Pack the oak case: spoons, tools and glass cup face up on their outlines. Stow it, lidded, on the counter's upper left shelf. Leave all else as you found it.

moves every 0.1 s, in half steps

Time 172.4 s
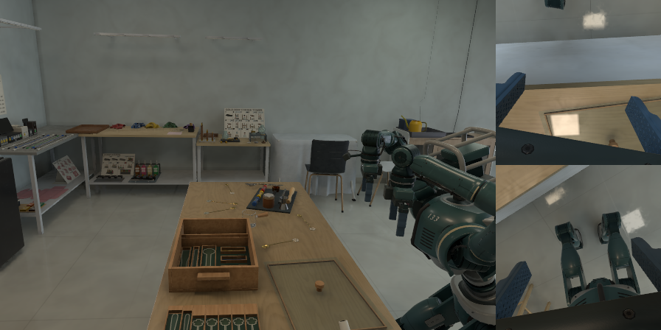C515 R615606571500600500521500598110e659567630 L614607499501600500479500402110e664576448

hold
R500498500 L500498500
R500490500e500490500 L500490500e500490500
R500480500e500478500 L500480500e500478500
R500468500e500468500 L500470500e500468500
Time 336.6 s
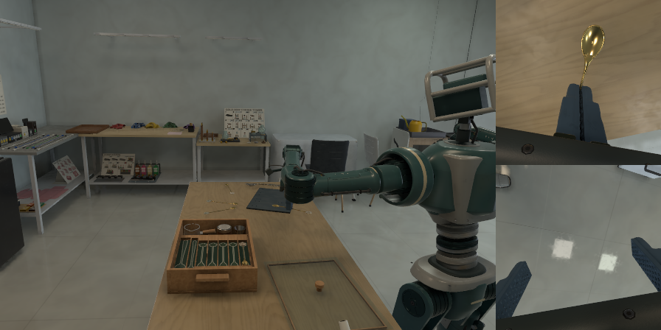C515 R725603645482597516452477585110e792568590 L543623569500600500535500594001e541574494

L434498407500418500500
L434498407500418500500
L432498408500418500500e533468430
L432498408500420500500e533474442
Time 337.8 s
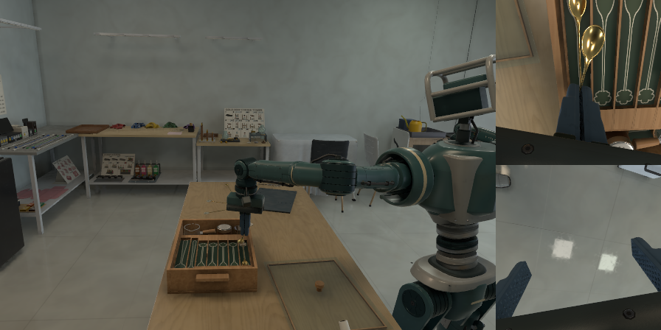C515 R725603645482597516452477585110e792569590 L501622512500600500401500515001e558557463

L465500451500458500500
L478498471498474501500
L490500485498488501500
hold
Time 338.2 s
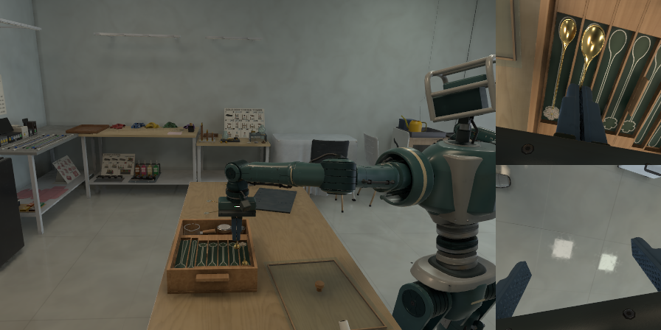C515 R725603645482597516452477585110e792569590 L495622505500600500400500493001e558557463

L500500500500500500500
hold
hold
L497510502
L492522503
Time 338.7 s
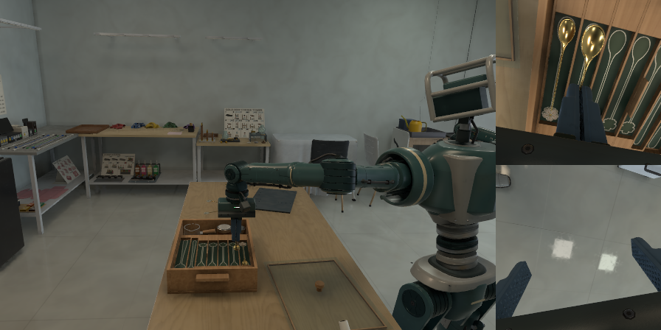C515 R725603645482597516452477585110e792569590 L495624505500600500400500493001e558557464

L491540501
L492550503
L497544502
L498530501
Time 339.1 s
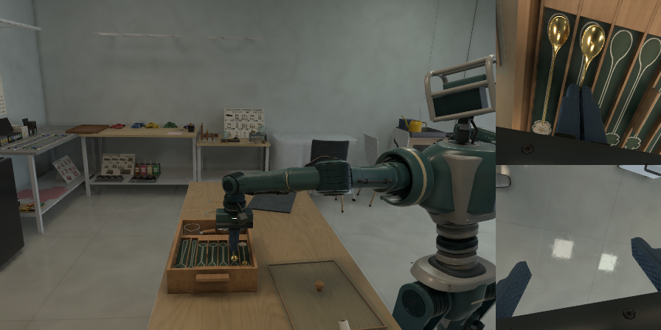C515 R725603645482597516452477585110e792569590 L494633505500600500400500493001e555559466

L500516500
hold
hold
hold
L502504499
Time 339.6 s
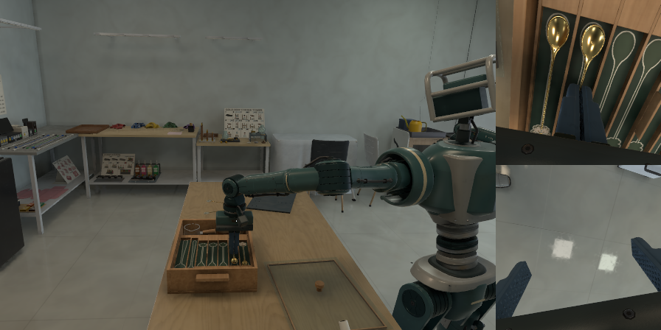C515 R725603645482597516452477585110e792569590 L494634505500600500400500493001e555559466

L502510499
L500512500
L500512500500502500510
L500508500500502500508
